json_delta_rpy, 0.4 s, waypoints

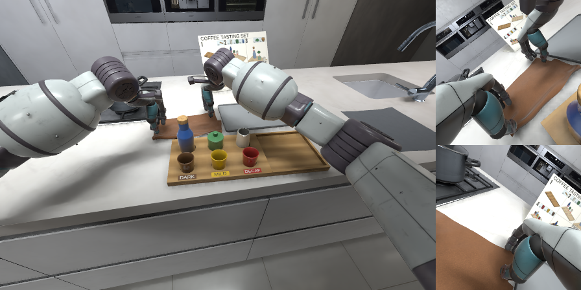R 920 38 959, -1 -1 -100, 97 23 -1, 38, tips 21 29 153, 30 87 155, 6 87 155. L 778 229 975, 1 0 -100, -100 4 -1, 37, tips 21 -29 153, 30 -87 154, 6 -87 154. Base. Head 0 42. Camera 231 0 1361, 74 0 -67, 0 -100 0

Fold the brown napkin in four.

{"right": {"position": {"x": 0.7, "y": -2.1, "z": -22.7}, "rotation": {"roll": -0.1, "pitch": -0.9, "yaw": 2.7}, "grip": 0.30, "thumb": {"thumb_x": 0.0, "thumb_y": 2.0, "thumb_z": 0.0}, "index": {"index_x": 0.0, "index_y": -0.5, "index_z": 0.0}, "middle": {"middle_x": 0.0, "middle_y": -1.0, "middle_z": 0.0}}, "left": {"position": {"x": 0.2, "y": 0.0, "z": -0.3}, "grip": 0.32, "thumb": {"thumb_x": 0.2, "thumb_y": 0.3, "thumb_z": 0.0}, "index": {"index_x": 0.0, "index_y": -0.1, "index_z": 0.0}, "middle": {"middle_x": 0.0, "middle_y": -0.1, "middle_z": 0.0}}, "base": {"forward": 0.0, "left": -0.1, "turn_left": 0.0}}
